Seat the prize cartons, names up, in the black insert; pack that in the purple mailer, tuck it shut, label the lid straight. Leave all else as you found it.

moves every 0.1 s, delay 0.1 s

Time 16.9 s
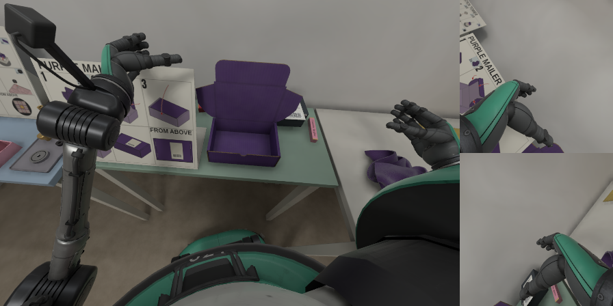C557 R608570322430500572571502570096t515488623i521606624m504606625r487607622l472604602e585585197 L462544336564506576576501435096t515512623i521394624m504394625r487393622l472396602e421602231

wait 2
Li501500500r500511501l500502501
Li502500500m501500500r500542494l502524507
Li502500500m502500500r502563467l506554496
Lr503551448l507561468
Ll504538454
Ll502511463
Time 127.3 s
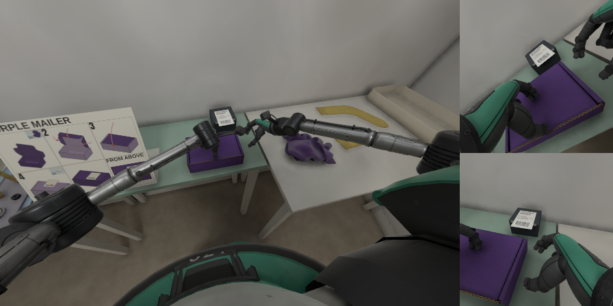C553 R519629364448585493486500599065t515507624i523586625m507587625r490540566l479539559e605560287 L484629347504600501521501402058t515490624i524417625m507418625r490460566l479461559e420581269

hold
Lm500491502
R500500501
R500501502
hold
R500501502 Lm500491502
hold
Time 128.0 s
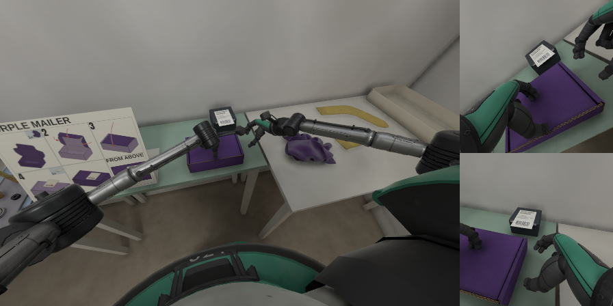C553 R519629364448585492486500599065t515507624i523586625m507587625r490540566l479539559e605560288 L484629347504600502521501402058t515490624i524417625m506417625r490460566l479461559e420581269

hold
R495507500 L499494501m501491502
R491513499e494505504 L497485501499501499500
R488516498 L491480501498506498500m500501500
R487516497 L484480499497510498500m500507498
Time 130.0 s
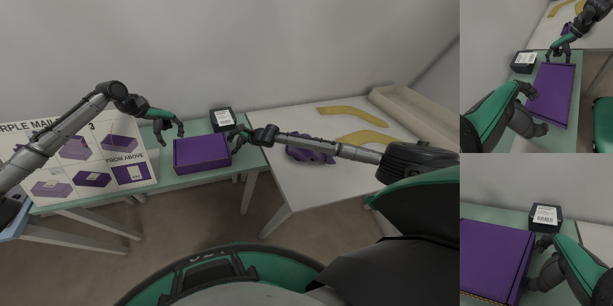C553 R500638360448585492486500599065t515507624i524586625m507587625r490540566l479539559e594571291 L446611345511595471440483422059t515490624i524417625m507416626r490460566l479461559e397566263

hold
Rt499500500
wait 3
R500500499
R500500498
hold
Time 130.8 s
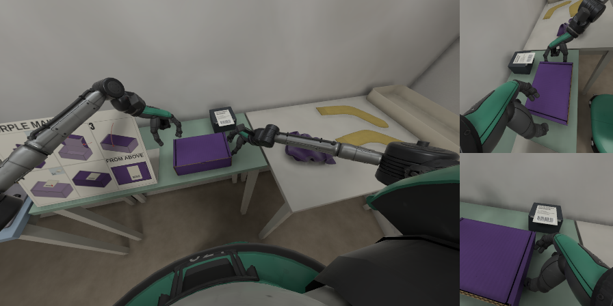C553 R500638360448585492486500599065t515507624i524586625m507587625r490540566l479539559e594571291 L444610344510595470437483424059t515490624i524417625m507416626r490460566l479461559e397566263

hold
hold
R508493502501500500500t500506500i500493500m500494500
R515486503504501499500t500512500i500488500m500489500
R513482503508502498500t500512500i500487500m500488500
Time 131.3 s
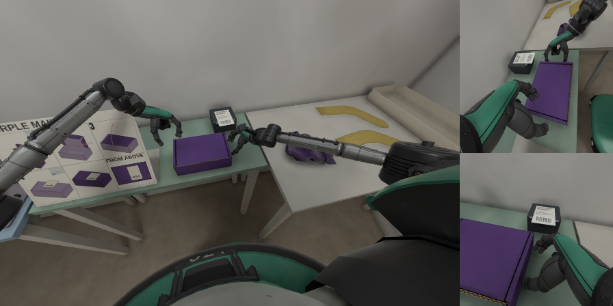C553 R502636360448585494486499599059t515510624i524583625m507584625r490540566l479539559e596571290 L444611344511595470437483424059t515490624i524417625m507416626r490460566l479461559e397566263

R507480501512504497500t500511500i500488500m500488500
R502479499514506496500t500510500i500495500m500493500
R498479499516506496500t500504500i500496500m500495500
R497480500516506496500t500502500i500497500m500497500
R496481500516505496500t501501500i499498500e498509494
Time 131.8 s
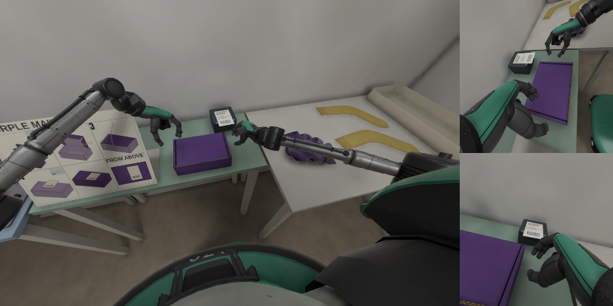C553 R505625361454586520494475597030t515524624i524570625m507569625r490540566l479539559e600572284 L444610344511595470437483424059t515490624i524417625m507416626r490460566l479461559e397566263

R496483501517504496500t501512497i499494499m499494498r500500498l500501499
R495486503517503497500t500501500i500499500m500499500r499500500l501500500
R495490506516502497500t501509498i500495499m500495499r500500499l500500499
R494494508516501497500t500495501i500502500m500502501r500500501l500500501
R494498510516499497500i500502501r500500501
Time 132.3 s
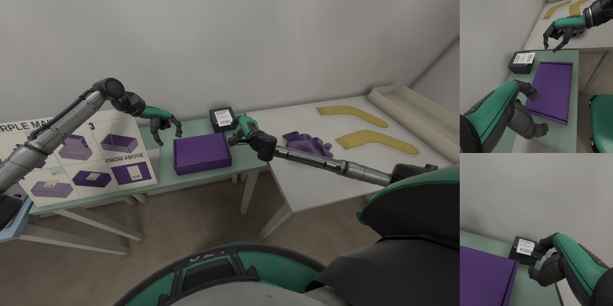C553 R503616365461578548497447585018t516531623i524564625m506564624r490540565l479539559e598578281 L444611344510595470437483424059t515490624i524417625m507416626r490460566l479461559e397566263

R494500512516497498500i500503501
R494503514515495498500
R494506515515495498500e488510501
R494508515514495498500e487509502
R494508514512494498500e487509502 L500500500
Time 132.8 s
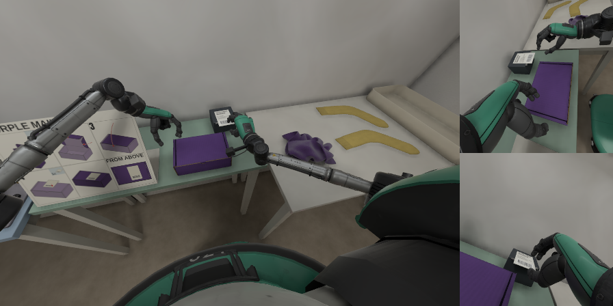C553 R499617373460563566490425565026t515526624i524567625m506567625r490540566l478539560e592585280 L444610344510595470437483424059t515490624i524417625m507416626r490460566l479461559e397566263

R495507511509495498500
R497506508506496498500
hold
R500500501501499500500
hold
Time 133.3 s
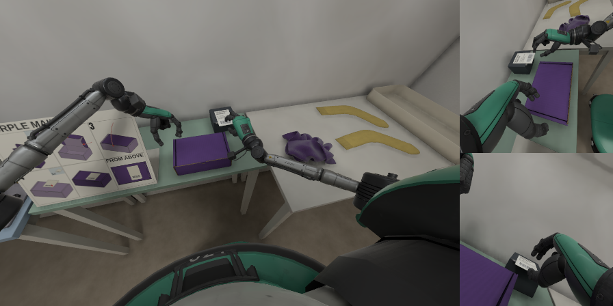C553 R497620377457556570483418555026t515526624i524567625m506567625r490540566l478539560e587588281 L444610344510595470437483424059t515490624i524417625m507416626r490460566l479461559e397566263

hold
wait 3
R499506504
R497513508
R496516511
R496516512
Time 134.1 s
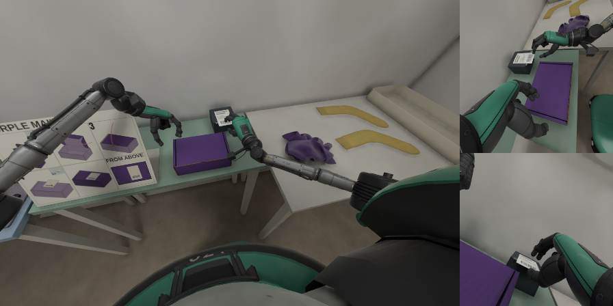C553 R497623379456556570483418555026t515526624i524567625m506567625r490540566l478539560e585589282 L444610344510595470437483424059t515490624i524417625m507416626r490460566l479461559e397566263

R496510513
R496504512500501500500
R497500511
R498500509
R498499506
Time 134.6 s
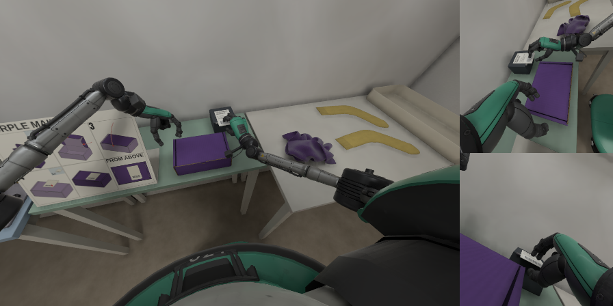C553 R494628386457556570483418555026t515526624i524567625m506567625r490540566l478539560e577590286 L444610344510595470437483424059t515490624i524417625m507416626r490460566l479461559e397566263

hold
hold
hold
Rt500504500i500495500m500495500 Lt500494500i500506500m500506500
Lt500489500i500512500m500511500
Ri500495500m500495500 Lt500488500i500512500m500512500
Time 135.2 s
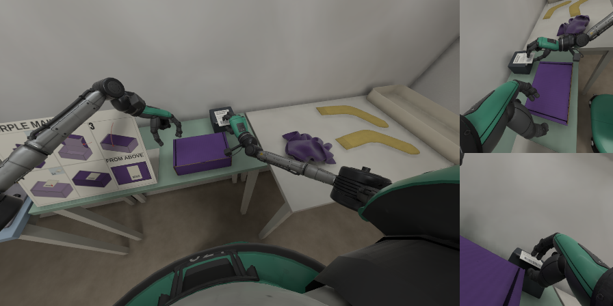C553 R494628387457556570483418555025t515527624i524566626m506566625r490540566l478539560e576590286 L444610344510595470437483424057t515489624i524418625m507417626r490460566l479461559e397566263

Rt500503500i500494500m500495500 Lt500489500i500512500m500513500
Rt500503500i500495500m500495500 Lt500491500i500511500m500513500
Ri500494500m500495500 Lt500491500i500505500m500506500
Rt499503501i500494500m500495500 Lt500497500i500505500m500505499
Rt499503501i500494500m500495500 Lt500497500i500503500
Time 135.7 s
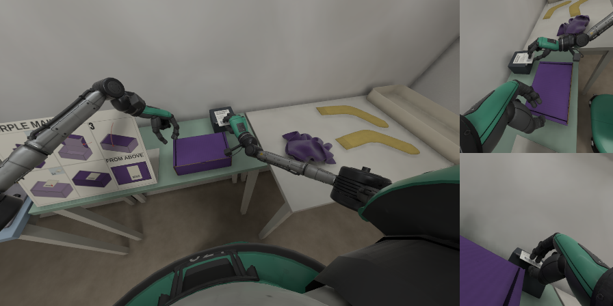C553 R494628387457556570483418555011t516532624i524557626m506558625r490540566l478539560e576590286 L444610344510595470437483424022t515473624i524436625m507436626r490460566l479461559e397566263

Rt500504500i500495499m500495500 Lt500500499i500501500
Rt500506500m500499500 Lt500494498i500502499m500503499r500500499l500500499
Rt500504499m500499499 Lt500499500i500501500m500499500r500500501l500500501
R500501500t501509497i499497499m500496497r500500499l501500499 Lt500496500i500503500m500501500r500500499l500500499
Rt501513495i498494498m500492496r500500497l501500497 Lt500493498i499504499m499503499r500500497l501499498
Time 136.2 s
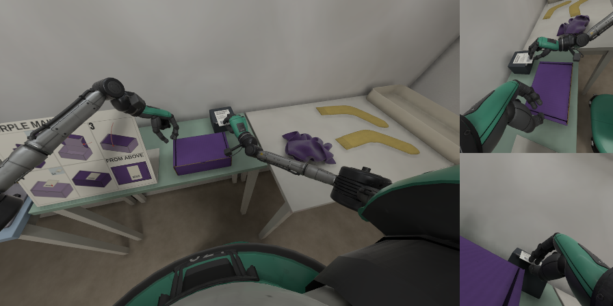C553 R494627387457556571483418555003t515536625i524551625m506555626r490540566l478539560e576590287 L444610344510595470437483424014t515468623i524439625m507439624r490460565l479461559e397566263

Rt501514495i498493497m499491496 Lt500500501i500499500m500500501r500500501l501500500
R500497499t501512496i498493497r500500497l501500497 Lm500499501r500500502l500500501
R501490497r500500497l501500498 Li501497501r500500502
R502481493i498493497l500500498
R503472488m500495497r500500497l500500498
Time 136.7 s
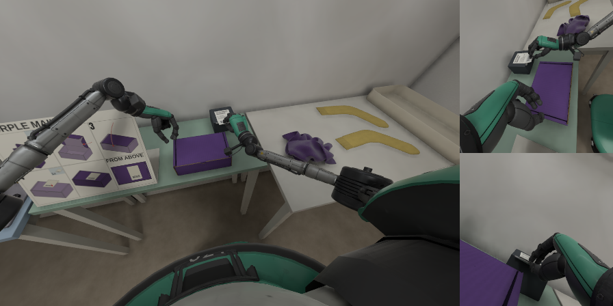C553 R494625387457556571483418555000t515539624i523551625m506552625r490540562l479539556e577589286 L444611344511595470437483424014t515468625i524439625m506439625r490460566l479461559e397566263

R504465485
R504462483m500496498r500501497l500501498
R500464479e522487497
R491469473
R481479468500501500500r500501498l500501498
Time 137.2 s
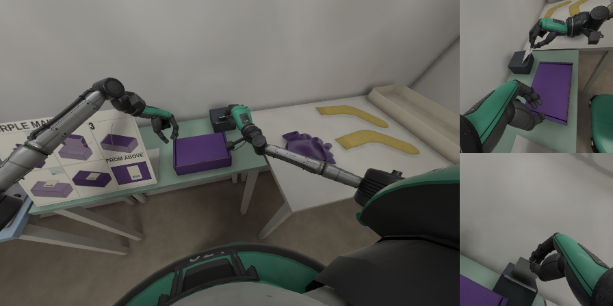C553 R496608378457556571483418555000t515539624i523550625m506551624r490541558l479540553e589585283 L444610344511595470437483424014t515468625i524438625m506439625r490460566l478461560e397566263

R473491464500502500500
R467498464500503500500
R465502464r499501499l500501499e480516496
R466502464500502500500e478516496
R467503465500502500500e476517494
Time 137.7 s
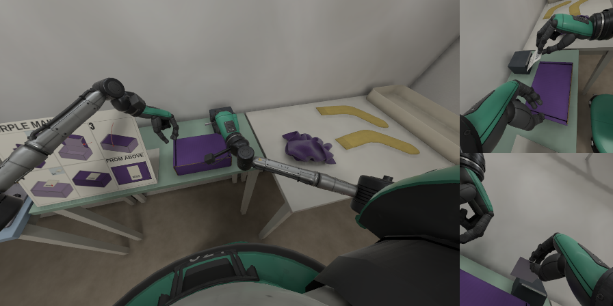C553 R482602359459556572485418556000t515539624i523550625m506551624r490542556l478541551e585590280 L444611344510595470437483424014t515468625i524438625m506439625r490460566l478461560e397566263

R473508470500502500500e478516492
R483516479e485512492
R493521487e492508492
R499521493500500500500e497504494
R501517495
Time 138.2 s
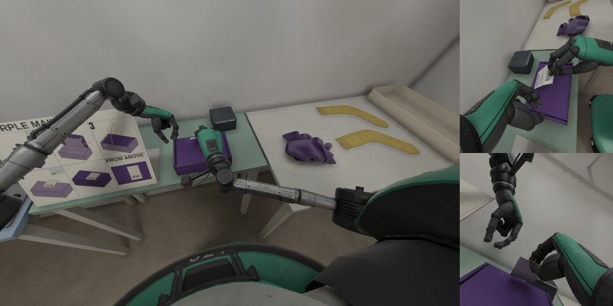C553 R470608346462556573487418556000t515539624i523550625m506551624r490542556l478542551e575597276 L444610344510595470437483424014t515468625i524438625m506439625r490460566l478461560e397566263

R501514494
R501512494
R502510495
R502509495
R502509495
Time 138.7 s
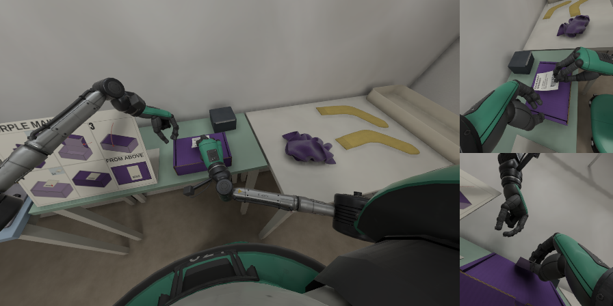C553 R471616343462556573487418556000t515539624i523550625m506551624r490542556l478542551e575599274 L444611344510595470437483424014t515468625i524438625m506439625r490460566l478461560e397566263

R501507496
hold
hold
hold
R499500499 L507504504t500498500i500502500m500501500
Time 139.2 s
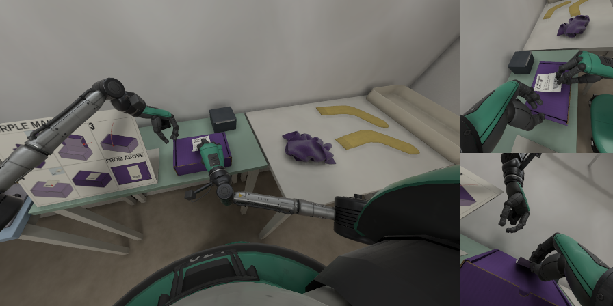C553 R471619341462556573487418556000t515539624i523550625m506551624r490542556l478542551e575599272 L444611344510595470437483424014t515468625i524438625m506439625r490460566l478461560e397566263

R498500499500501500500t501509496i498493497m500497498r500501500 L515508509t500493498i499503499m500503499r500500499
R498500499 L522512513t500496500i500502500m500502500r499500500
R498499498500501500500 L527515517t500497499m500501499
R498499498500502500500 L530517519t500494498i499503499m500503499r500500499l501500498
R498500498 L531517519t500501500i499500500m499500500r501500500l501500500
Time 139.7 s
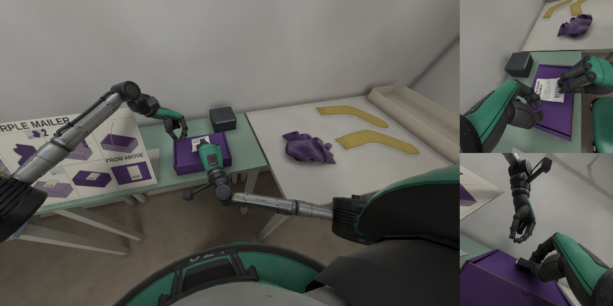C553 R470619341463556574488418556000t514539623i522549624m506552624r490543556l478542551e574600272 L453616350511595469437482424008t515463624i524441625m506441625r490460566l478461559e405568269

L528516517t500496499i499502499m500502499r500500499l501500500
L524515514t501493498i500504499m500504499r500500497l500499498
L515514509t501489496i500506498m500505498l500500497
L507514503r500500497l501500497
R499499500 L502513500500500500500t499507502i500496501m500497501r500500503l500501503
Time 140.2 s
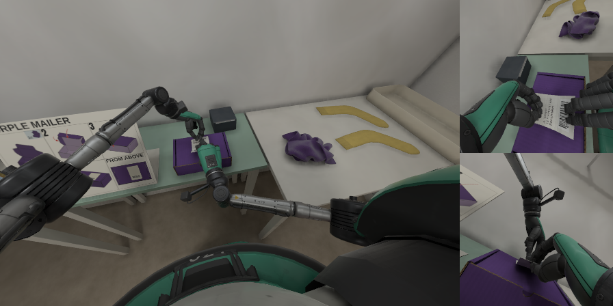C553 R470619340464556574489418556000t514539623i522549624m506552624r490543556l478542551e573600271 L466625358510595469437482424000t516456622i523445624m506446623r490460563l479460557e419568277

L501510499t499509503i500498501m500497502l500500503
L501505497m500497502
L501502493
L501502490i500500501m501496503
L501502490
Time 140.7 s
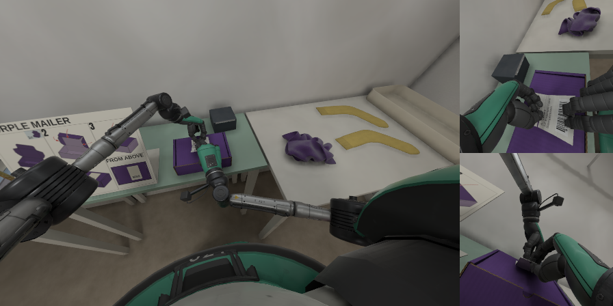C553 R469619340464556574489418556000t514539623i522549624m506551624r490543556l478542551e573600272 L467628357510595469437483424004t515463624i523443625m506445623r490460566l479461559e420570276

L501504493
L501505496m500495503
Rt500510497i499493497m500498500
Lm500494503
Lm500493503
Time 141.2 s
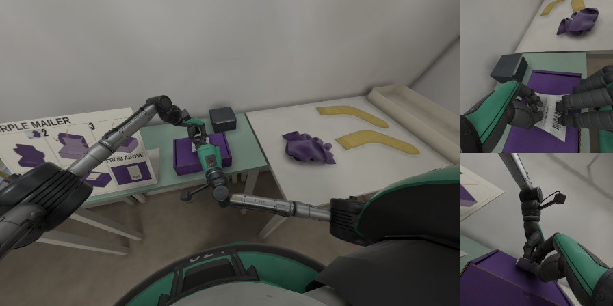C553 R469619340464556574489418556000t514539623i523549624m506551624r490543556l478542551e573600272 L468628355510595470437483424005t514464624i523443626m506445624r490460566l479461559e418572274

hold
R500500500t500507498i498495498 Lt501501501m501492504
Rt500503499i499498499m500500499 Lm501492504
R500501500t500499500i500501500m500501500 Li501500499m501491504
R500501499t500499500m500502500
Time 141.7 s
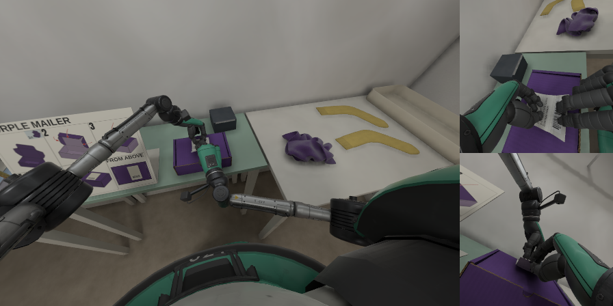C553 R470619340464556574489418556000t514538623i523550625m506551624r490543556l478542551e573600272 L468629355510595470437483424005t515463624i523443626m506445624r490460566l479461559e418572274

R500502498t500498500i500502500m500502500 Lt501501500m501490505
R500502497t500497500i500503500m500503500 Lm501490505
R501502496t501494500i501508500m500507500r500499501l500499501 Lm501489505
R501501495t501491501i501510501m500509501r500499502l501497503 Lt500499500i499500501
R501500494t502491500i500509501m500508501r500498506l501498505
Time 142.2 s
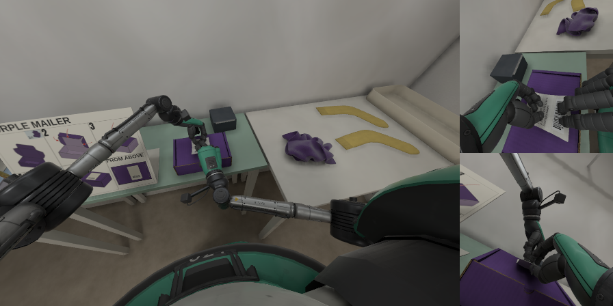C553 R470620339464556574489418556006t514534624i523554625m506555624r490543556l478542551e573601271 L468628355510595470437483424006t516464625i524443625m506445624r490460566l479461559e417572274

R501499493t502493500r500499504l501499503 Lt499499500m501488506
R501499493r500498504l500501504 Lm501487506
R501499493t502498500i500501500r500498503l500499504
R502500492t502499500r500499503 Lm500486506
R502500490t502500500r500500502l501499503
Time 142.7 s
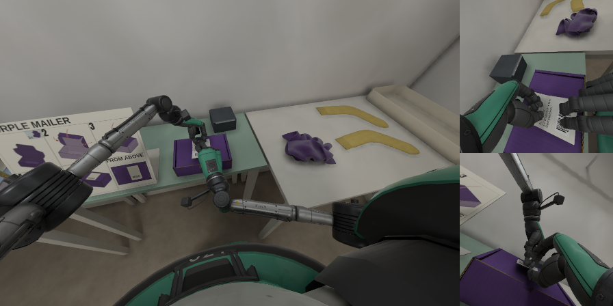C553 R470620337464556575489418556024t514524624i524563626m506563625r490539562l478540557e574601270 L468628354511595470437483424005t515463625i523443626m507445625r490460566l479461559e417572274

R502499488t502501500l501500501 Lm500486506
R502499487t502501500r500501502 Lm500485506
R503499488t500503500
R501501494t499505500 Lm500485506
R500501499 Lm501485505
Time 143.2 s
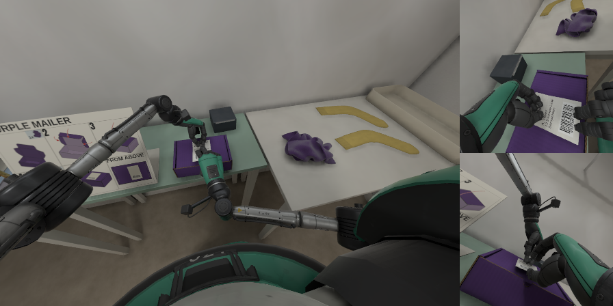C553 R472620331464556574489418556023t516526624i524563625m506563625r490540566l479539559e576601268 L468628355511595470437483424005t515463625i523443626m506443625r490460566l479461559e417572275

hold
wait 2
Lm501484506
R500501503
Re500499505
R499501502 Le498499500
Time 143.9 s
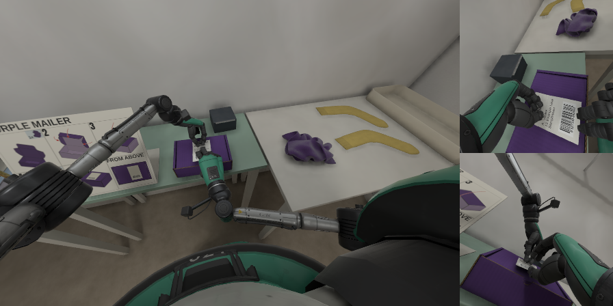C553 R472620331464556574489418556018t515530624i524563625m506563625r490540566l479539559e576601267 L468628355511595470437483424006t515463625i523443626m506443625r490460566l479461559e417572275

hold
hold
Lm500483506
R505498500t500494500i500506500m500506500 L500506494499501500500
R512494498t500489500i500512500m500512500 L503506485499503501500
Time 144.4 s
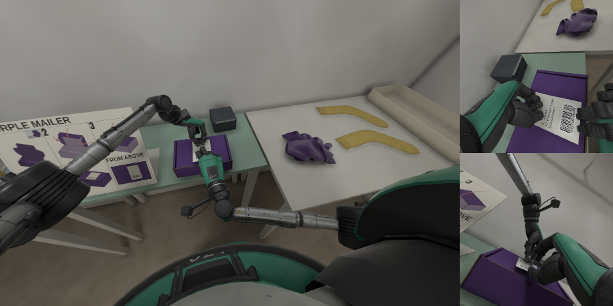C553 R472620330463556574489418556019t515530624i524563625m506563625r490540566l479539559e576601268 L468628354510595470437483424006t515463625i523443626m506443625r490460566l479461559e417571275

R522489497t500484500i500516500m500516500 L506506478499504501500
R531484497t500484500i500516500m500516500 L506507475m501487505
R537481501 L505508475m501489505
R541480505 L505508474m501491504
R544478508e540467502 L504508475m501493504
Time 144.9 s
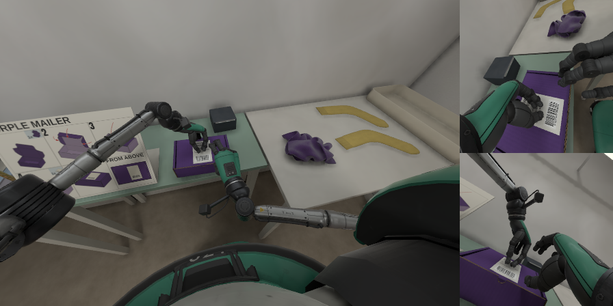C553 R487612330463556574489418557059t515510624i524584626m506584625r490540566l479539559e589595267 L471627344509595471434484426009t515463625i523443626m506436627r490460566l479461559e410574269

R544478509e539461502 L503509475m501495503
R541479508501500500500e535461500 L503509477m501496503
R537481506e529463499 L504509480m501498502
R530484505e522468499 L508508486m501498502
R521488505e515474499 L514508493m501498502
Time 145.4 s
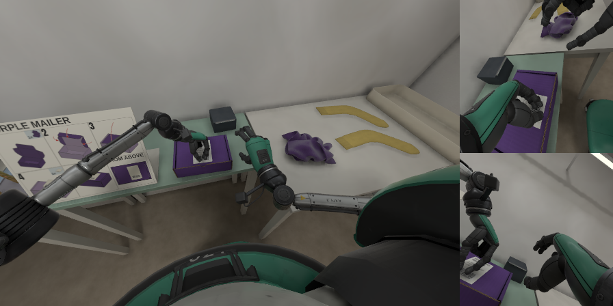C553 R509601333463556574488418556060t515509624i524584626m506584625r490540566l479539559e610574267 L473628334509595471434484426007t515463625i523443626m507439627r490460566l479461559e404576263

R513493504 L515506501m500496502
R506498502 L511505509
L504503517
L499502522m501489504
L496502525m501488505
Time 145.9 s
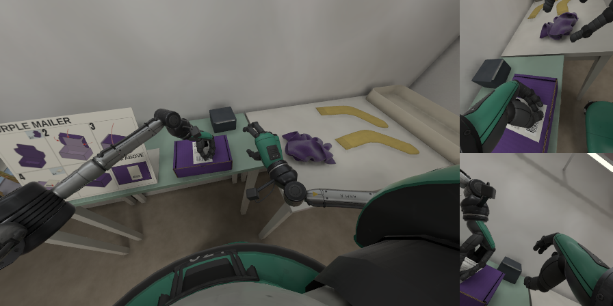C553 R514599334463556574489418556060t515509624i524584626m506584625r490540566l479539559e614567267 L478629339509595469434482427004t515464625i523443626m506446624r490460566l479461559e410576267

L494503525m501488504
L494503525
L494503524m500488505
R500500501 L494503521m500488505
L492503517500500500500
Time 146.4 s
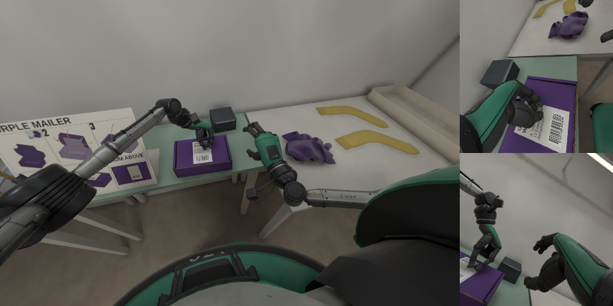C553 R514599334463556574489418556060t515509624i524584626m506584625r490540566l479539559e614567267 L476628352509595469434482427005t515463625i523443626m506444625r490460566l479461559e419573275

L486503511m500488505
L480504503
L475505498m500490504
L473506495
L477507492m500495503
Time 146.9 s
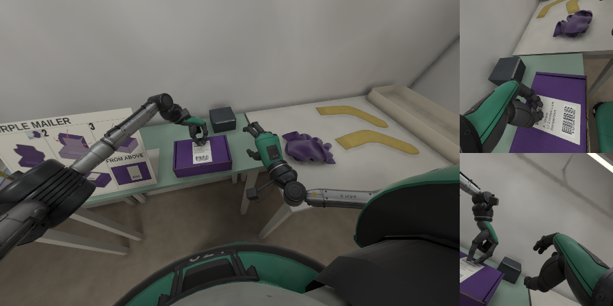C553 R514599334463556574489418556060t515509624i524584626m506584625r490540566l479539559e614567266 L468627355509595470434484427009t515463625i523443626m507437627r490460566l479461559e419571276

L484508488m499498502e483503490
L491508482m499500501
L497509477m499502501
L501509474m500502501
L502507473m500501501
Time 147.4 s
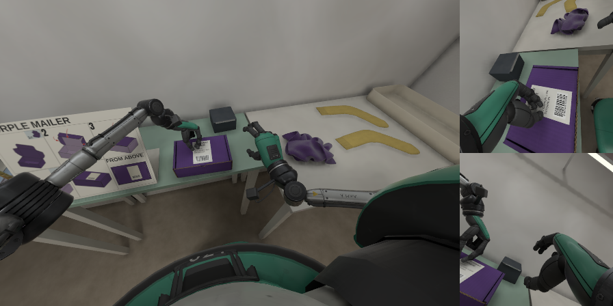C553 R514599334463556574489418556060t515509624i524584626m506584625r490540566l479539559e614567266 L464628347509595471434484427007t515463625i523443626m506440626r490460566l479461559e410573269

L503506473
L504506473
L504505474
L503505478m501496502
L502501484
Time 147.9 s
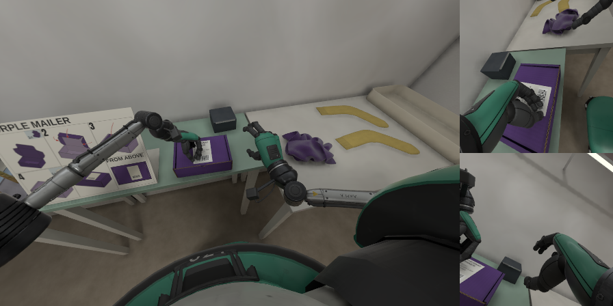C553 R514599334463556574489418556060t515509624i524584626m506584625r490540566l479539559e614567266 L466629334509595470434483427005t515464625i523443626m506444625r490460566l479461559e402576261

L501494491
L500491497
Lm500500499
Lm500502499
Lm500502499
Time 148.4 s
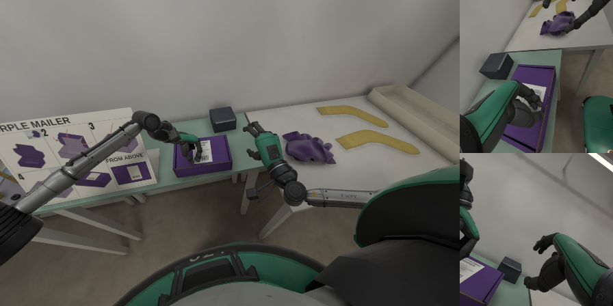C553 R514599334463556574489418556060t515509624i524584626m506584625r490540566l479539559e614567266 L466626331509595469434482427007t515463625i523443626m507441626r490460566l479461559e400576259

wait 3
R500500499
hold
R500499499
hold
hold
L494488495t500502500i500498500m500499500
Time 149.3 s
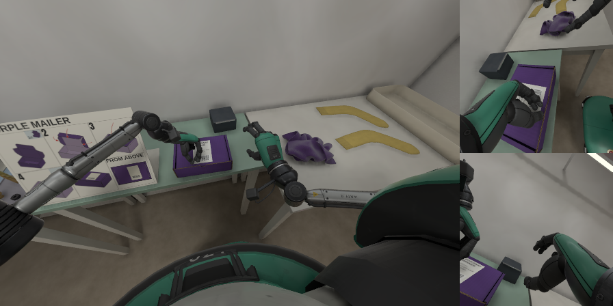C553 R514599334463556574489418556060t515509624i524584626m506584625r490540566l479539559e614567266 L466626331509595469434482427006t515463625i523443626m507442626r490460566l479461559e400575259

L488475490t500508500i500493500m500493500
L483464486t500513500i500487500m500488500e479484489
L480459483t500517500i500484500m500484500
L479459483t500518500i500482500m500483500
L481462484t500515500i500485500m500485500
